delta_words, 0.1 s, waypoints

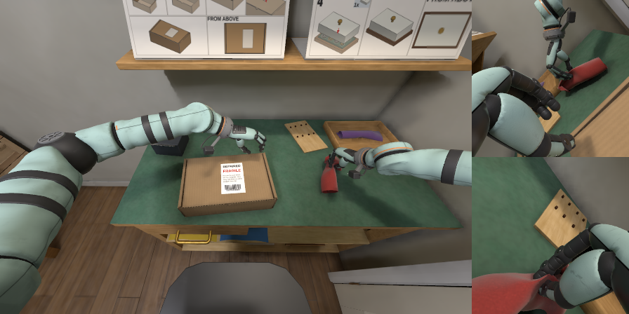R 362 485 341, -1 100 5, -21 -5 98, 0, tips 6 34 103, 17 39 104, 8 46 106. L 61 396 342, 39 92 2, -92 39 -3, 29, tips 12 -19 104, 18 -60 105, 3 -60 105. Base. Head 0 43. Camera 540, 0 79 62, 100 0 0

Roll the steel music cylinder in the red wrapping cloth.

R down 9 ccw 1t510524489i498485491m496487493 L right 0 ccw 1 open 1t500499500i500501500m500500500 B500500500 E499500
